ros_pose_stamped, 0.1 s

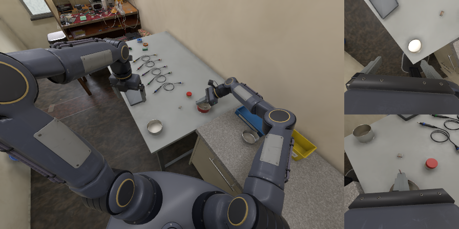R 634 -35 35, -10 71 -70, 99 13 -1, 0. L 430 282 238, 0 0 -100, 0 -100 0, 110. Camera 45 14 710, 56 11 -82, 20 -98 0
right_pose: {position: {x: 0.6338, y: -0.0348, z: 0.0352}, orientation: {x: -0.607, y: -0.693, z: -0.253, w: 0.295}}
right_gripper: {position: 0.0000}
left_pose: {position: {x: 0.4295, y: 0.2822, z: 0.2382}, orientation: {x: 1.000, y: 0.000, z: -0.001, w: 0.000}}
left_gripper: {position: 0.1100}

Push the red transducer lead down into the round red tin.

right_pose: {position: {x: 0.6369, y: -0.0357, z: 0.0384}, orientation: {x: -0.726, y: -0.609, z: -0.242, w: 0.208}}
right_gripper: {position: 0.0004}
left_pose: {position: {x: 0.4292, y: 0.2821, z: 0.2383}, orientation: {x: 1.000, y: 0.000, z: 0.000, w: 0.000}}
